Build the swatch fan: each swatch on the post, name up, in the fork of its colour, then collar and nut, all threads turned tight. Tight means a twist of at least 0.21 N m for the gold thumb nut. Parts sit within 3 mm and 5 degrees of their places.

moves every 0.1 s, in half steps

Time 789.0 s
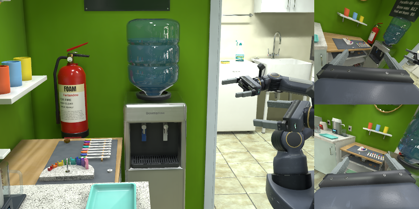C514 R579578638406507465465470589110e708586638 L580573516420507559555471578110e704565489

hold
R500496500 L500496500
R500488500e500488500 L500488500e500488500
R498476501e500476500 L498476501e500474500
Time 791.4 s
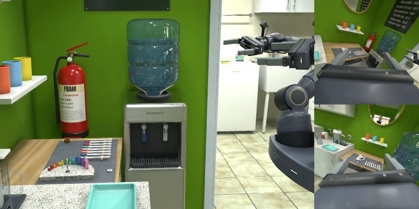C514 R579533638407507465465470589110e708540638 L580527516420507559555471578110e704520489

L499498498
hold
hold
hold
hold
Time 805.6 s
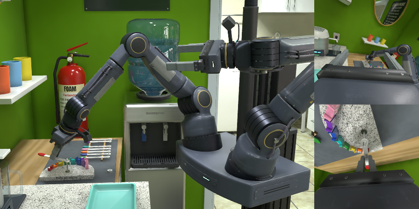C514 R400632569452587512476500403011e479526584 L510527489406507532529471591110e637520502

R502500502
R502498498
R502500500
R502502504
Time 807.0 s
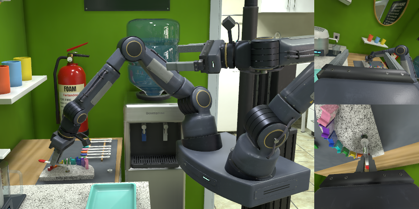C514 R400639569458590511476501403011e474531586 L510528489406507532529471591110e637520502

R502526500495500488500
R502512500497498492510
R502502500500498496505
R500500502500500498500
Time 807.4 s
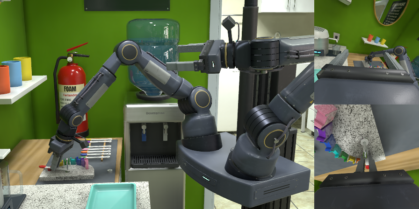C514 R400643569464593509476500403018e471534589 L510527489406507532529471591110e637520502

hold
hold
hold
R502482500
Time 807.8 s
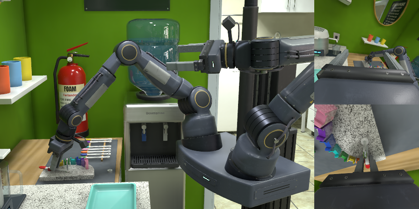C514 R400643569464593509476500403016e471534589 L510527489406507532529471591110e637520502

R502460502500500500506
R507432510e524464531
R516418523500498502500e535452542
R529434552500494506500
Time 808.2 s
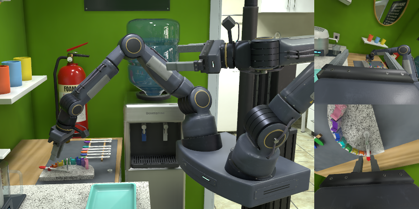C514 R401631571464593509476500403022e476527595 L510527489406507532529471591110e637520502

R543458577503490510500
R552478593503486514500
R552488593503484518500
R554496595503482518500
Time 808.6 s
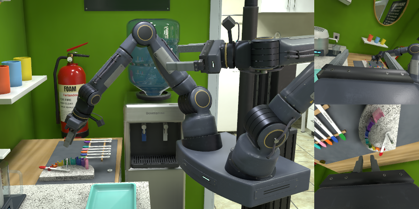C514 R409625586456589507484500401022e487516604 L510527490406507532529471591110e637520502

R552502589503482518500
R540506568501486512500
R531510546501490508500
R524508537500492506500
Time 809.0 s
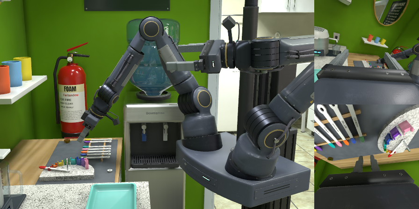C514 R419627603445584502496500400022e494512600 L510527490406507532529471591110e637520502

R522504535500494506500
R521504541501494508500
R530518556501490512500
R541532572499486514500
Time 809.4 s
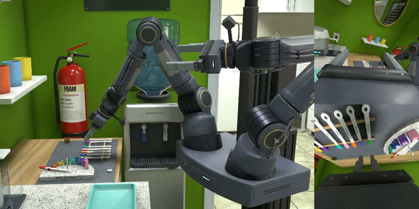C514 R424629611441580498503500400022e492515588 L510527489406507532529471591110e637520502

R539542570499488512500
R530548554501492508500
R518542529
R509530511500500502500
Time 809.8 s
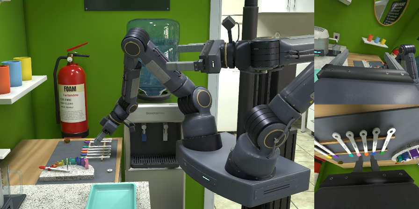C514 R430638623436577495509500400022e479525589 L510527490406507532529471591110e637520502

R504516502
hold
hold
hold
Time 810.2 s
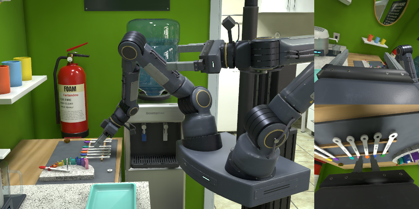C514 R431640623436576495509500400022e477527588 L510527489406507532529471591110e637520502

R500512500e488516493
R500526500e475530490
R500530500e475532492
R502522500e482524495
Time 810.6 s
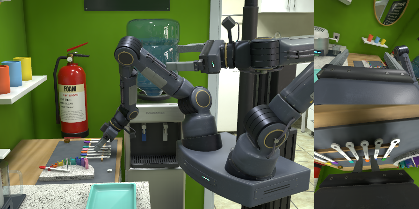C514 R430644623436576495508500400022e473532587 L510527489406507532529471591110e637520502

R502512500e490516497
R502504502e496506498
Re498502500
R500498500500500500478
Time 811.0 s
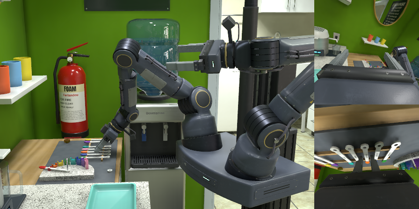C514 R431646623436576495509500400022e471534586 L510527489406507532529471591110e637520502

hold
R502500500
hold
hold
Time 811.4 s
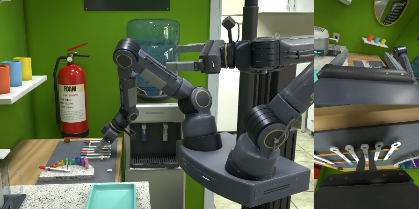C514 R431646623436576495509500400011e471534586 L510527489406507532529471591110e637520502

hold
hold
hold
R500480500
R498460496
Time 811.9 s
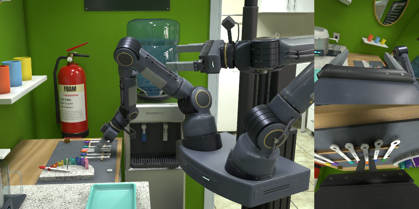C514 R430644623436576495509500400011e472533587 L510527490406507532529471591110e637520502

R489436481500508500500e562434492
R477424459500518500500e585426475
R466428440500528500500e587438454
R457442429500536500500e576462439
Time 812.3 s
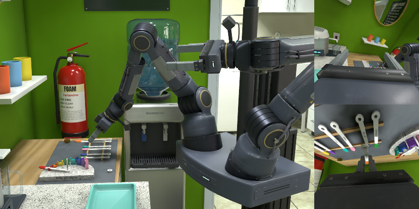C514 R425630614436577504494500400011e487519583 L510527490406507532529471591110e637520502

R451458419500540500500e557486426
R450470415500540500500
R450478413500540500500
R453484417500538500500
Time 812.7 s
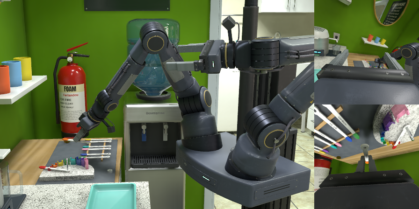C514 R416624598439577520469500405011e497519568 L510527489406507532529471591110e637520502

R452488413500538500500
R455496417500536500500
R459502422500526500500
R466506434500514500500
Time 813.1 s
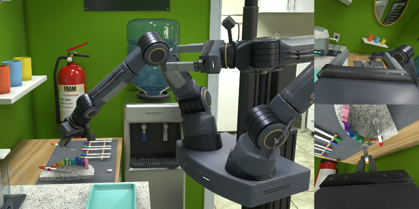C514 R405624578446577535445500416011e496527556 L510528489406507532529471591110e637520502

R475510456500506502500
R486512475
R494506492
hold
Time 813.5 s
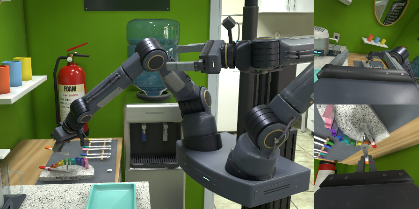C514 R402625573446576536444500417011e495532552 L510527489406507532529471591110e637520502

hold
hold
R502508502
R502518502500500498500
R500520502
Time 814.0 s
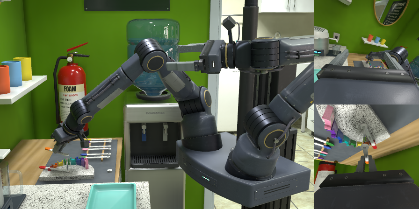C514 R402627573447577536444500417011e494533551 L510527489406507532529471591110e637520502

R500514500500500500500
R502508500502500502500
R502506502502500504500
R502504502507500512500
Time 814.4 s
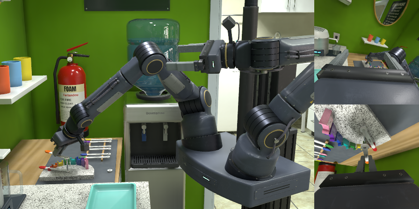C514 R402630573446576537444501417011e494535549 L510527489406507532529471591110e637520502

R502500502511500519500
R502502498511500517500
R502504498507500510500
R502504502
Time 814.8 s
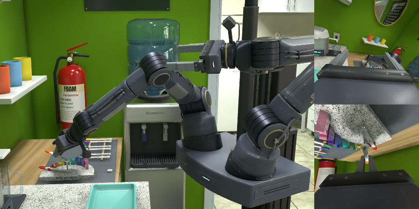C514 R402631573439567542444500417011e499543540 L510527489406507532529471591110e637520502

R504502504
R502502502
R500502500
R500502502
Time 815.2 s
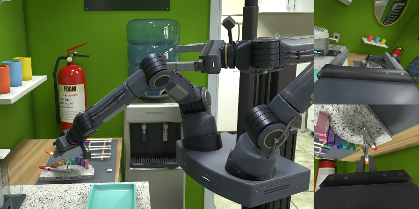C514 R402631573439567542444500417011e499544539 L510527489406507532529471591110e637520502

R502502504
R502502504
R502504502
hold
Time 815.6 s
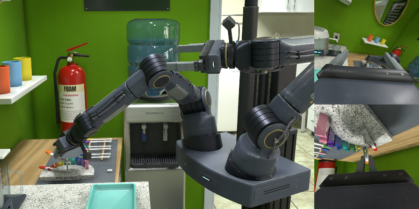C514 R402632573439567542444500417011e499544539 L510527489406507532529471591110e637520502

hold
hold
R500514502498500496500
R500530502493500490500
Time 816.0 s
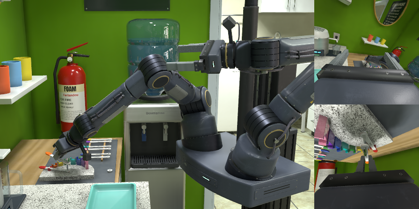C514 R402633573439568541444500417011e498544539 L510527489406507532529471591110e637520502

R500538502491500489500
R500536502491500489500
R500526502493500488500
R500512502494500492510
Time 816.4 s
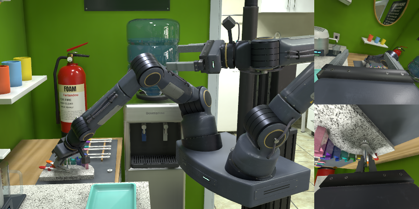C514 R402641573445575538444501417011e491544544 L510527489406507532529471591110e637520502

R500504502496500496505
hold
hold
hold
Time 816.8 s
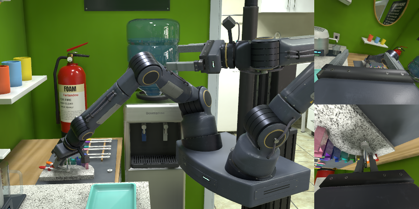C514 R402641573447576537444500417016e490543546 L510527489406507532529471591110e637520502

hold
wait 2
R502480502
R502460504500500500506
R505436520e512446535
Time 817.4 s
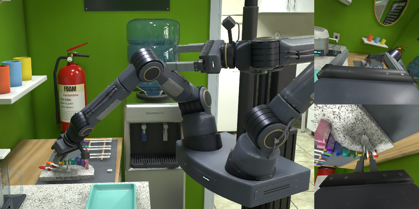C514 R402636574447576537444500417016e491540547 L510527489406507532529471591110e637520502

R511428541500498498500e511432553
R516442569495492492500e501424580
R524468595491484487500
R527488608489478479500
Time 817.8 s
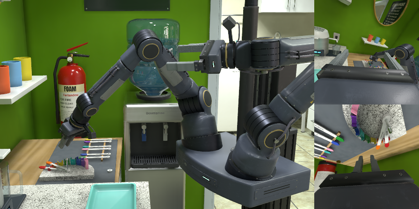C514 R406626589449581529451501413022e491525564 L510527489406507532529471591110e637520502

R529494610486474475500
R531498612486472475500
R533500610488472475500
R533502606492472472500
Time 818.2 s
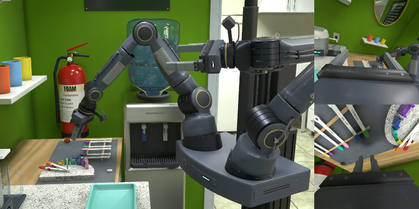C514 R412626612462591513469500405022e488516602 L510527490406507532529471591110e637520502

R531502608492472472500
R533506610492472472500
R533510610494472472500
R535516612496472470500
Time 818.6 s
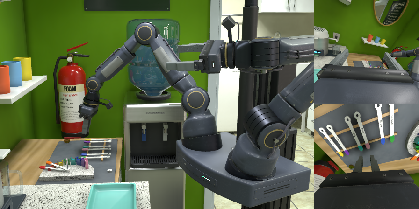C514 R419628635479598503489500401022e490518625 L510527490406507532529471591110e637520502

R535522612498472470500
R535528608498474474500
R533532602500476476500
R526540589501484484500
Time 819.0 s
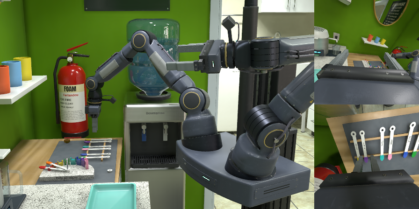C514 R425634657498600500507500400022e486526636 L510527490406507532529471591110e637520502

R518544567501492492500
R513538539
R507528518
R502512504
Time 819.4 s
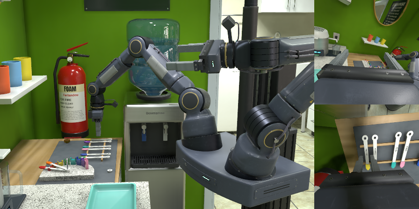C514 R427642664500600500509500400022e482532640 L510527490406507532529471591110e637520502

hold
R500498500500500500500
hold
hold
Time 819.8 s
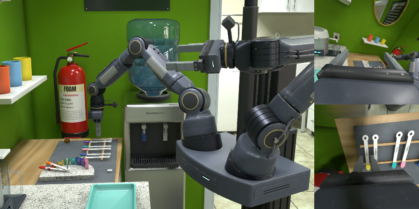C514 R427642664500600500509500400022e482533640 L510527490406507532529471591110e637520502

hold
hold
R504498498
hold
R502498498
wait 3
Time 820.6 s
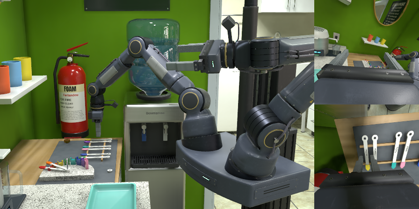C514 R427642664500600500509500400022e482533640 L510527490406507532529471591110e637520502

R502512500
R502526500
R502530500
R500522500
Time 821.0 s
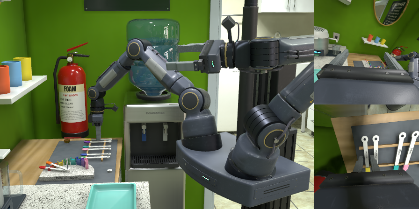C514 R427646664500600500509500400022e480535641 L510527490406507532529471591110e637520502

R502510500
R502504500
hold
hold
R502498498500500500478
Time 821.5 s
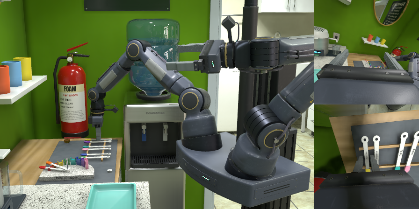C514 R427648664500600500509500400022e480536641 L510527490406507532529471591110e637520502

hold
hold
hold
hold
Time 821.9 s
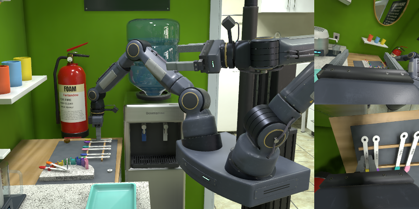C514 R427648664500600500509500400011e480536641 L510527490406507532529471591110e637520502

hold
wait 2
R500480500
R500462494
R494440472500504500500
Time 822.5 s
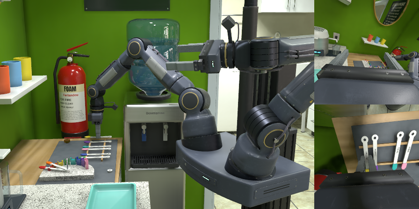C514 R427643663500600500508500400011e481534640 L510527490406507532529471591110e637520502

R488432445500512500500
R481436423500524500500
R480450411500532500500
R480466407500536500500
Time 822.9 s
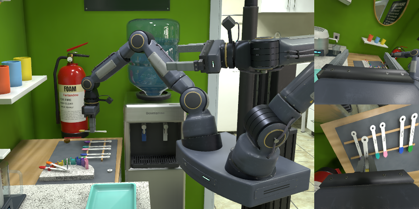C514 R423631647500600500490500400011e483526632 L510527490406507532529471591110e637520502

R478472407500538500500
R478478407500538500500
R478480403500538500500
R480484405498536500500
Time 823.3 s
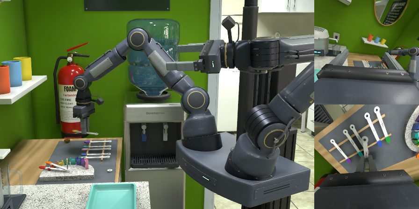C514 R418627627500600500464500407011e482523622 L510527490406507532529471591110e637520502

R478486403498538500500
R478490403500538500500
R478492405500538500500
R476492401498538500500
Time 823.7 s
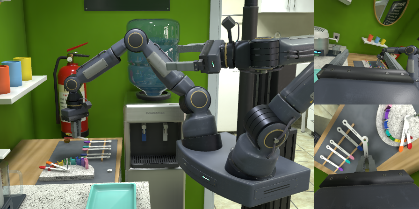C514 R413625607500600500439500421011e479524612 L510527490406507532529471591110e637520502

R478494403498538500500
R478498403500536500500
R478500403500532502500
R480504411500522502500
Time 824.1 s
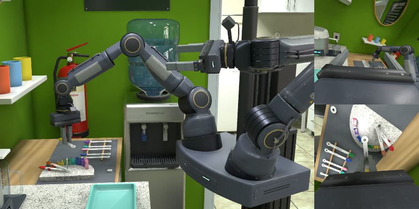C514 R408625589500600500423500436011e475527600 L510527489406507532529471591110e637520502

R483506425500512502500
R489508449
R492508470498502500500
R497506488
